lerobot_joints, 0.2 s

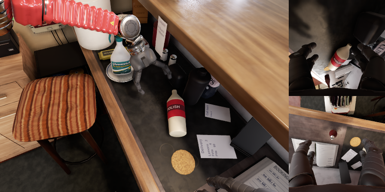R joints 113 27 -90 109 -74 92 172, 442 -59 235, -1 0 -100, -1 100 0, 126, tips 18 -74 147, 18 74 147, -18 74 147, -18 -74 147. L joints -62 124 45 80 -45 48 -15, 621 370 89, 24 -42 -88, 91 -20 35, 107, tips 19 61 147, 18 -62 147, -18 -61 147, -18 61 147. Torso joints 338. Camera 312 65 584, 38 44 -81, 79 -61 4
{"right_j1.pos": 113.2, "right_j2.pos": 27.5, "right_j3.pos": -90.1, "right_j4.pos": 109.3, "right_j5.pos": -73.9, "right_j6.pos": 92.0, "right_j7.pos": 171.8, "right_grip.pos": 100, "right_thumb_x.pos": 18.4, "right_thumb_y.pos": -73.9, "right_thumb_z.pos": 146.7, "right_index_x.pos": 18.4, "right_index_y.pos": 73.7, "right_index_z.pos": 146.7, "right_middle_x.pos": -18.4, "right_middle_y.pos": 73.7, "right_middle_z.pos": 146.7, "right_ring_x.pos": -18.4, "right_ring_y.pos": -73.7, "right_ring_z.pos": 146.7, "left_j1.pos": -61.6, "left_j2.pos": 124.3, "left_j3.pos": 45.2, "left_j4.pos": 80.0, "left_j5.pos": -45.5, "left_j6.pos": 47.8, "left_j7.pos": -15.3, "left_grip.pos": 85, "left_thumb_x.pos": 18.6, "left_thumb_y.pos": 61.3, "left_thumb_z.pos": 146.7, "left_index_x.pos": 18.4, "left_index_y.pos": -61.6, "left_index_z.pos": 147.0, "left_middle_x.pos": -18.4, "left_middle_y.pos": -61.2, "left_middle_z.pos": 146.8, "left_ring_x.pos": -18.4, "left_ring_y.pos": 61.1, "left_ring_z.pos": 146.8, "t1.pos": 338.1}

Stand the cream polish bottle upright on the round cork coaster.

{"right_j1.pos": 113.3, "right_j2.pos": 27.5, "right_j3.pos": -90.1, "right_j4.pos": 109.3, "right_j5.pos": -73.8, "right_j6.pos": 92.1, "right_j7.pos": 171.8, "right_grip.pos": 100, "right_thumb_x.pos": 18.4, "right_thumb_y.pos": -73.8, "right_thumb_z.pos": 146.7, "right_index_x.pos": 18.4, "right_index_y.pos": 73.6, "right_index_z.pos": 146.7, "right_middle_x.pos": -18.4, "right_middle_y.pos": 73.6, "right_middle_z.pos": 146.7, "right_ring_x.pos": -18.4, "right_ring_y.pos": -73.6, "right_ring_z.pos": 146.7, "left_j1.pos": -55.5, "left_j2.pos": 125.4, "left_j3.pos": 37.7, "left_j4.pos": 87.1, "left_j5.pos": -43.6, "left_j6.pos": 43.3, "left_j7.pos": -17.2, "left_grip.pos": 79, "left_thumb_x.pos": 18.6, "left_thumb_y.pos": 58.0, "left_thumb_z.pos": 147.3, "left_index_x.pos": 18.4, "left_index_y.pos": -58.3, "left_index_z.pos": 147.0, "left_middle_x.pos": -18.4, "left_middle_y.pos": -57.7, "left_middle_z.pos": 146.8, "left_ring_x.pos": -18.4, "left_ring_y.pos": 57.6, "left_ring_z.pos": 146.8, "t1.pos": 337.6}
